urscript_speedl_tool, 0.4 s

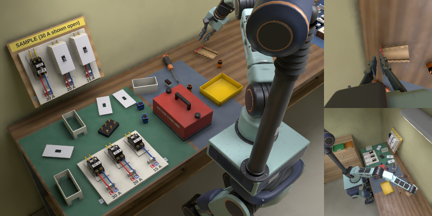R 217 1042 1530, -34 91 25, 72 42 -55, 13. Base. Camera 1920, 0 71 70, 100 -1 0

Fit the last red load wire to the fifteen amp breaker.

speedl(in_tool([-0.002, 0.016, 0.013, 0.00, 0.00, 0.00]), a=5)
rq_move(231)
set_base([0.000, 0.000, 0.000])
